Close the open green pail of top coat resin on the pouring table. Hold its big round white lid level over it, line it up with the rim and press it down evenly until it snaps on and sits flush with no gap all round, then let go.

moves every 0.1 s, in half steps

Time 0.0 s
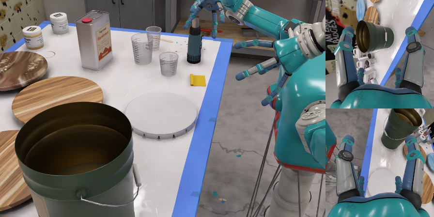C536 R538628544473555421423537552126t500427623i572500623m500572623r428500623e584649628 L557614435426564523554535576126t500573623i573500623m500427623r427500623e595624365

R502498500 L502498500t500499500i499500500m500501500r501500500
R498502502 L490500499504500500500t500491500i491500500m500509500r509500500
R493508508502502500500 L470506500508500503500t500488500i488500500m500512500r512500500
R485518513502504500500 L446514500514500503500t500489500i489500500m500511500r511500500
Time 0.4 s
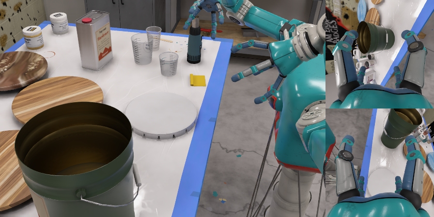C536 R537629545472555421423537553126t500427623i572500623m500572623r428500623e584650628 L554615435426562525554534577116t500565624i565500624m500435624r435500624e590626365

R481524517504506502500 L426520501520500505500t500492500i489500500m500511500r511500500
R477530520504508502500 L412522504524502506500t500494500i489500500m500511500r511500500e403582508
R472534524504508502500 L403524506528506506500t500495500i489500500m500511500r511500500e427590509
R474536526504508502500 L405530512530510508500t500495500i496500500m500504500r504500500
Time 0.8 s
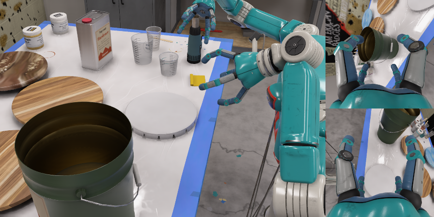C536 R531637550467557425426534558126t500427623i572500623m500572623r428500623e586653630 L533620437425553540556519580092t500555624i551500623m500449623r449500623e571642367

R472538526506508502500 L406538524530512508500t500494500i496500500m500504500r504500500
R470540528506508500500 L413548538530514506500t500501500
R470540528506510500500 L425554549532516504500t500493500i481500498m500519498r519500498
R470540528506510502500 L440560558532518504500t500498500i499500500m500501500r501500500
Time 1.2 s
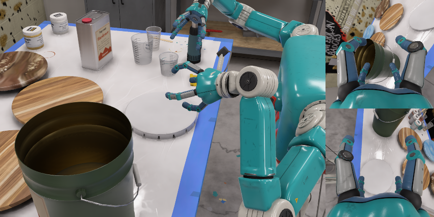C536 R525645555462559429429531564126t500427623i572500623m500572623r428500623e588657632 L517629445428541557564505577084t500552624i545500623m500455623r455500623e559666373

R472538526504508502500 L452564565532518504500t500497500i498500500m500502500r502500500
R472540528504508502500 L459566569532518500500t500499499i507500500m500493500r492500500
R470540528506510502500 L467568572532518498500
R470540528506510502500 L475572573532518498500t500499500
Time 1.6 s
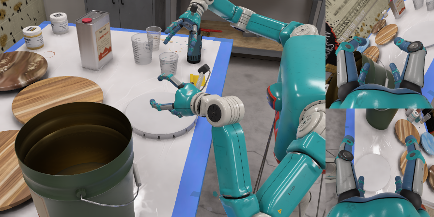C536 R517656562456561434434527570126t500427623i572500623m500572623r428500623e590662633 L507645463439522576575485565080t500548623i546500623m500454623r453500623e557689383

R470540528506510502500 L483576571532516498500i502500500m500498500e522612566
R468542530506510502500 L489580569532512496500e537612571
R468544530506510502500 L497584568534510494500e554606570
R468546530506510502500 L508586563536506494500e572600567
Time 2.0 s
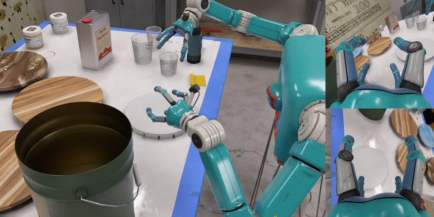C536 R509666569450563441439523576126t500427623i572500623m500572623r428500623e591665634 L505662478447503585579467551081t500548623i547500623m500453623r452500623e564713397

R466546532506510502500 L516588555536502494500e588594566
R466544532506510502500 L527586546535498492500e604582565
R468546530506510502500 L534582538535494492500
R468542530506510502500 L540574529534490494500
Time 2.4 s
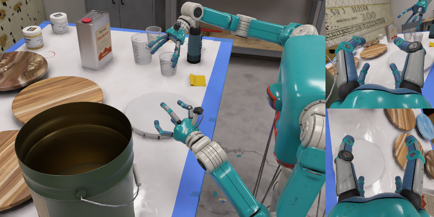C536 R501676576445565447444519581126t500427623i572500623m500572623r428500623e592669633 L510680487444483581576450542081t500548623i547500623m500453623r452500623e586731411

R468542530506510502500 L545570519532486494500
R470540528506510502500 L550562507532482496500
R472538526506510502500 L552554497530480498500
R470536526506508502500 L561550490526480500500
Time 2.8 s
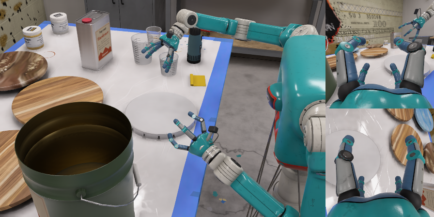C536 R495684582441566453449515585126t500427623i572500623m500572623r428500623e591672632 L518691488434469569569439539081t500548623i547500623m500453623r452500623e611736416

R470538526504508502500 L569548483522480501500
R470538526504510502500 L578550475514478501500
R470538526506510502500 L586550474506478500500
R472538526506508502500 L592548476502480502500
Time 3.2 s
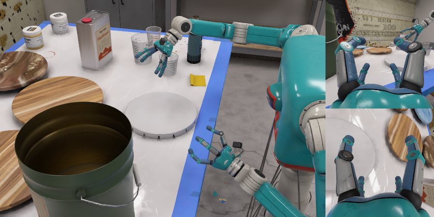C536 R487694588437567460455511589126t500427623i572500623m500572623r428500623e589676630 L537705482423463552561434544081t500548623i547500623m500453623r452500623e621729398

R474538526506508502500 L590552476500480502500
R472536526504508502500 L586558476500482500500
R472534524504508502500 L582562479500486500500
R474534524504508502500 L577568481500488502500
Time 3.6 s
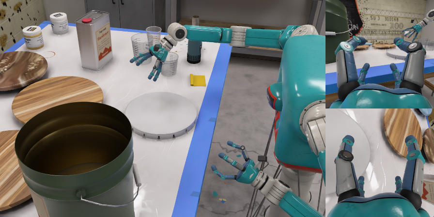C536 R481703594434567466460508592126t500427623i572500623m500572623r428500623e587679627 L555718477417463542555434552081t500548623i547500623m500453623r452500623e633723393

R472534522504506502500 L571574481500490502500
R474532522 L565572484500492502500
R479528521 L557566490
R483520517 L544554495502498500500
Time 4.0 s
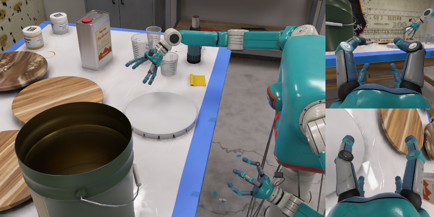C536 R476710599433567468462507592126t500427623i572500623m500572623r428500623e584681623 L568734474415462538553435554081t500548623i547500623m500453623r452500623e638721393

R487516511 L534540496
R493508508 L520524497
R498502504 L508508499
hold
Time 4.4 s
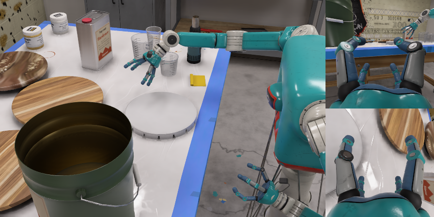C536 R474712600433567468462506592126t500427623i572500623m500572623r428500623e583681621 L571739473415462537553434554081t500548623i547500623m500453623r452500623e639722395

hold
hold
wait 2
R502494500
L502496500
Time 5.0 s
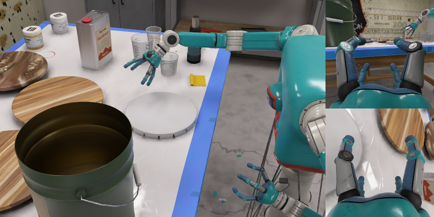C536 R474712600433567468462506592126t500427623i572500623m500572623r428500623e583681621 L571739473415462537553434554081t500548623i547500623m500453623r452500623e639722395

hold
hold
R500500500
R500510500
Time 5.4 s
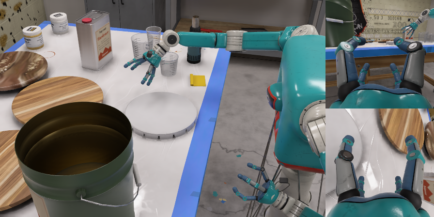C536 R474712600433567468462506592126t500427623i572500623m500572623r428500623e583681621 L571738473415462537553434554081t500548623i547500623m500453623r452500623e639722395

R500524498
R500538496
R503544492
R510536473e504518498
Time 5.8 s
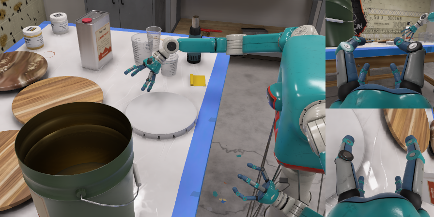C536 R474721599433567468462507592126t500427623i572500623m500572623r428500623e583685620 L571738473415462537553434554081t500548623i547500623m500453623r452500623e639722395

R517522453500498498500e510512505
R522506441500496500500e512510507
R526502434500494500500
R527500432500494500500
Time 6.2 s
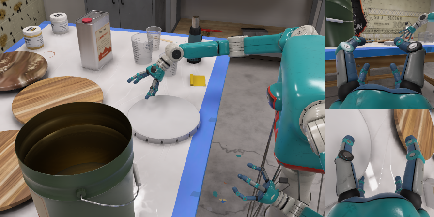C536 R479723586434567466459505591126t500427623i572500623m500572623r428500624e585687621 L571738473415462537553434554081t500548623i547500623m500453623r452500623e639722395

R525498431498496500500
R525498431498496500500r498500499
R527498432498494500500
R526498434498494500500
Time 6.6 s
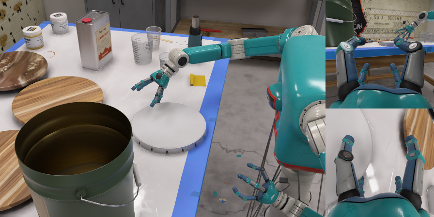C536 R484723572435567464455506589126t500427623i572500623m500572623r428500623e586690620 L571738473415462537553434554081t500548623i547500623m500453623r452500623e639722395

R524498433498496500500
R524498433498496500500
R524498433498496500500e493506487
R524498433498494500500e491506485
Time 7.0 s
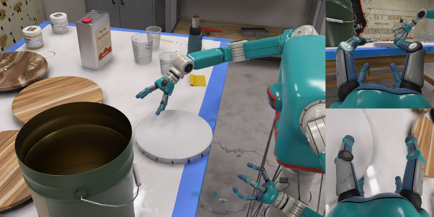C536 R489723560437567461453506588126t500427623i572500623m500572623r427500623e585692618 L571738473415462537553434554081t500548623i547500623m500453623r452500623e639722395

R524496435500494500500r499500500
R524496435500496500500
R524496433498496500500
R524498433498496500500r501500501
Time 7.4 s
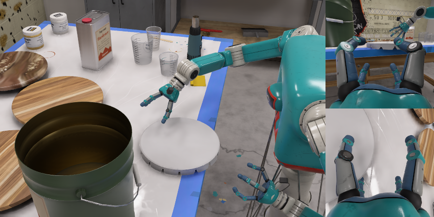C536 R495723544438567459449506586126t500427623i572500623m500572623r425500623e583695613 L571738473415462537553434554081t500548623i547500623m500453623r452500623e639722395

R524498435498496500500
R524498435498496500500r502500501
R524498435500496500500
R522498443500496500500r502500500e488504475
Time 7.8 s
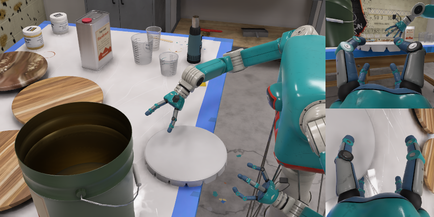C536 R499723532440567457446506584126t500427623i572500623m500572623r427500623e581698607 L571738473415462537553434554081t500548623i547500623m500453623r452500623e639722395

R519496451498496500500r502500500
R514496465
R510496475500498498500
R505496486
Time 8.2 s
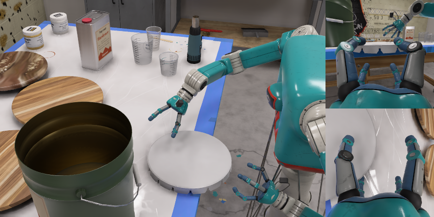C536 R502723523441568455444506583126t500427623i572500623m500572623r428500623e579698604 L571738473415462537553434554081t500548623i547500623m500453623r452500623e639722395

hold
hold
R500490504 L486496505
R500480506 L469496512
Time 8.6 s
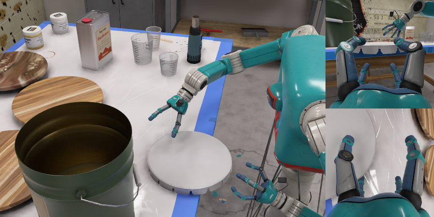C536 R502721524441568455444506583126t500427623i572500623m500572623r428500623e579698603 L569738474415462537553434554081t500548623i547500623m500453623r452500623e638722395

R497470512r499500500 L453496521
R497462520r499500500 L442498524
R500458534 L442498524
R503458546 L450498523
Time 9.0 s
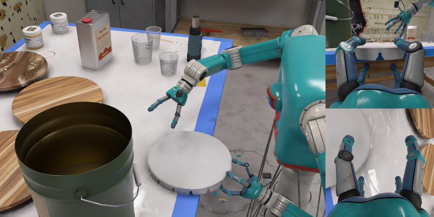C536 R502714529441568455444506583126t500427623i572500623m500572623r427500623e579694607 L557738479415462537553434554081t500548623i547500623m500453623r452500623e632727400

R508460557 L463498518
R512464561 L473498510t500496500i496500500m500504500r504500500
R514466563e525476552 L486498505t500495500i495500500m500505500r505500500
R514466565e527474552 L496496502t500500499i495500500m500505500r505500500
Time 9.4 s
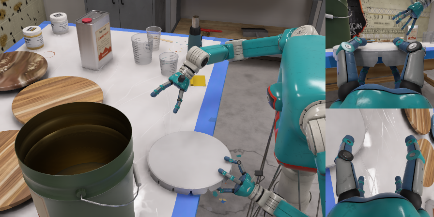C536 R504707541441567455444507583126t500427623i572500623m500572623r427500623e583690617 L553738481415462537553434554078t500547623i545500623m500455623r455500623e629729402

R512466565e529476548 L500496500t500501500i495500500m500505500r505500500
R512468565500500500500 L500496498i495500500m500505500r505500500
R514468565 L502494500i495500500m500505500r505500500
R514468565 L502494500i495500500m500505500r505500500
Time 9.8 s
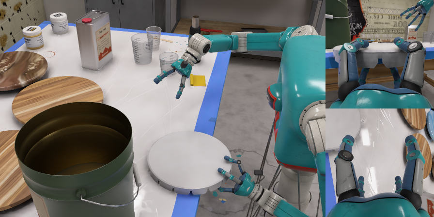C536 R507701555441567455444507583126t500427623i572500623m500572623r427500623e590685627 L552737481415462537553434554074t500548623i539500623m500461623r460500623e629729402

R514468565 L502494500i495500500m500505500r505500500
R514468563 Li495500500m500505500r505500500
R512470559 L502494500i495500500m500505500r505500500
R510472555 Li495500500m500505500r505500500
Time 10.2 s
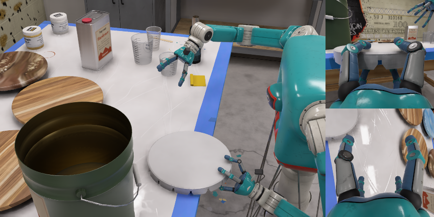C536 R510693570441567455444507583126t500427623i572500623m500572623r427500623e597680634 L553736481415462537553434554068t500548623i533500623m500467623r466500623e629729402

R509476547 L500496500i495500500m500505500r505500500
R507480539 L500494500i495500500m500505500r505500500
R506484528 Li495500500m500505500r505500500
R505488518 L502494498i495500500m500505500r505500500
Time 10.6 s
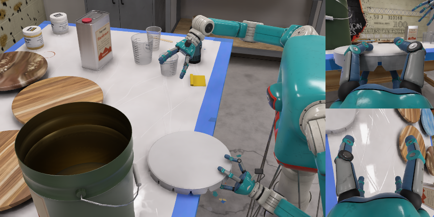C536 R511690578441567455444507583126t500427623i572500623m500572623r427500623e601677638 L553736481415462537553434554062t500548623i528500623m500472623r472500623e630729402

Li495500500m500505500r505500500
R502496502 L500494500i495500500m500505500r505500500
L500494500i495500500m500505500r505500500
Li495500500m500505500r505500500
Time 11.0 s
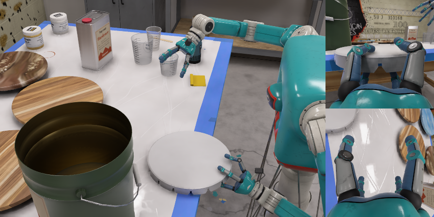C536 R511689578441567455444507583126t500427623i572500623m500572623r427500623e602677638 L553735481415462537553434554057t500548623i523500623m500477623r477500623e630729402

R500498500 L500496500i494500500m500505500r505500500
L500494500i497500500m500505500r505500500
Li500500499m500505500r505500500
Lm500506500r505500500
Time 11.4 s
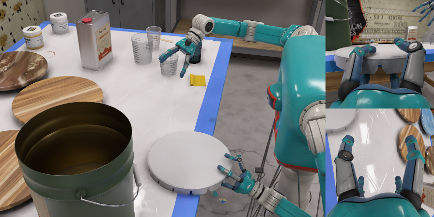C536 R511689578441567455444507583126t500427623i572500623m500572623r427500623e602677638 L553734481415462537553434554051t500548623i520500623m500483623r483500623e630729401

Lm500506500r505500500
Li501500500m500506500r505500500
Lm500506500r505500500
Lm500506500r505500500
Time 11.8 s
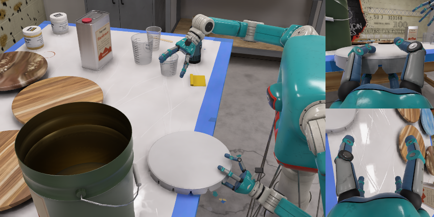C536 R511689578441567455444507583126t500427623i572500623m500572623r427500623e602677638 L553735481415462537553434554044t500548623i521500623m500490624r488500623e630729401

Lm500506500r506500500
Lm500507500r506500500
Lm500505499r506500499
Lt500496500i495500499m500507496r507500497
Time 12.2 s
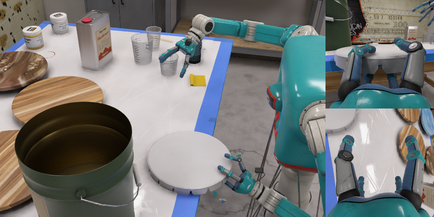C536 R511689578441567455444507583126t500427623i572500623m500572623r427500623e602677638 L553735481415462537553434554040t500548623i521500623m500494625r492500624e630729401

Lt500483497i480500490m500522484r522500485
Lt500496500i496500501m500503499r505500499
L502498500t500495500i503500501m500501499
Lt500497501
